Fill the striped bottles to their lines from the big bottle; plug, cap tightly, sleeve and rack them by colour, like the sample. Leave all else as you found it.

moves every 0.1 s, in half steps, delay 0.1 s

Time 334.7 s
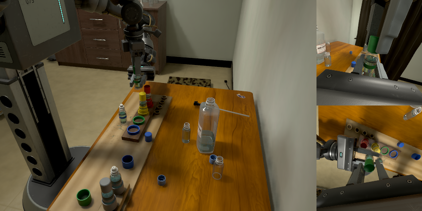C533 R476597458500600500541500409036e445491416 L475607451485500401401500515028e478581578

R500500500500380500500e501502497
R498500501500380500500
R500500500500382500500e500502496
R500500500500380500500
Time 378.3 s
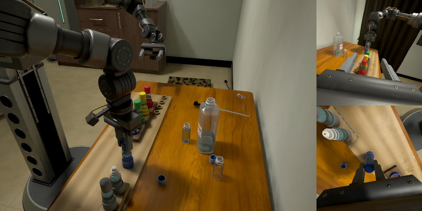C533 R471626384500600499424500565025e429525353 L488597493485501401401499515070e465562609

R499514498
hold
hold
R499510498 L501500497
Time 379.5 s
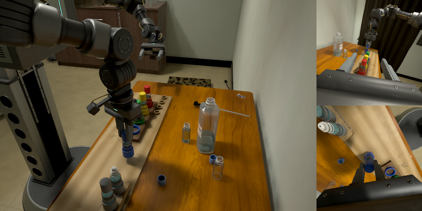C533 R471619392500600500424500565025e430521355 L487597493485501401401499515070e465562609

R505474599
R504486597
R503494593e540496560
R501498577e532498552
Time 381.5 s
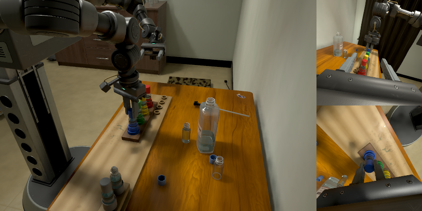C533 R473622421500600500424500565025e445523375 L488597493485501401401499515070e465561609

R500502500
hold
hold
R500502500500500500516
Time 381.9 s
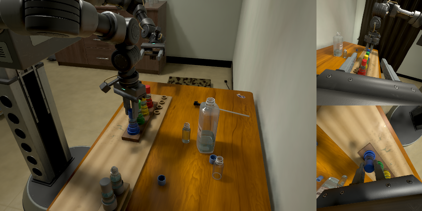C533 R473622422500600500424500565025e445524375 L487597493485501401401499515070e465561609

hold
hold
hold
hold
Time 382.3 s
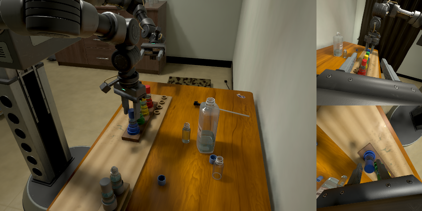C533 R473622422500600500424500565041e445524376 L488597493485501401401499515070e465562609

hold
R500490500
R500476500
R496454495
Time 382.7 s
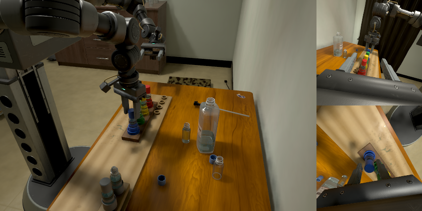C533 R473621422500600500424500565041e445524375 L488597493485501401401499515070e465561609

R489432489
R477426472500500500529e467440470
R458436450
R444460429
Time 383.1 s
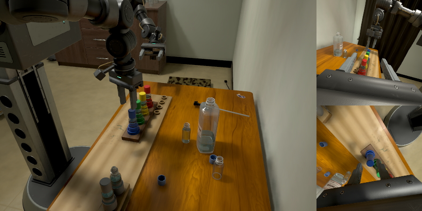C533 R470609418501600500424500565041e441515372 L488597493485501401401499515070e465562609

R436480420
R442494426
R456498446
R474500471
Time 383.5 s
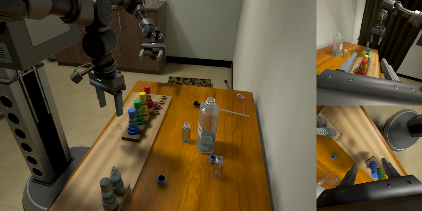C533 R458605403501600500424500565070e429511357 L487597493485501401401499515070e465562609

hold
hold
hold
hold
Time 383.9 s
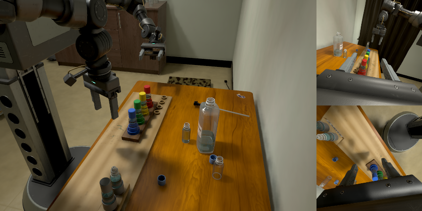C533 R456605401500600500424500565070e426511354 L488597493485501401401499515070e465562609

R499500498
hold
hold
hold
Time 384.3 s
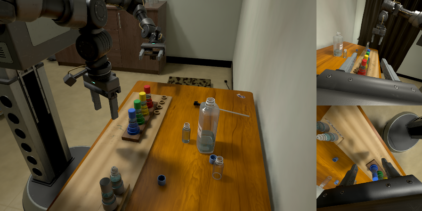C533 R456605401500600500424500565070e426511354 L487597493485501401401499515070e465562609

hold
hold
hold
hold
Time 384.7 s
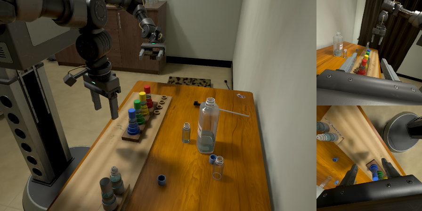C533 R456605401500600500424500565070e426511354 L487597493485501401401499515070e465562609

hold
hold
hold
hold
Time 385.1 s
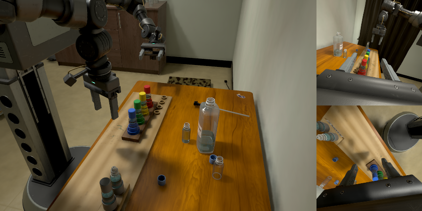C533 R456605401500600500424500565070e426511354 L487597493485501401401499515070e465562609

done
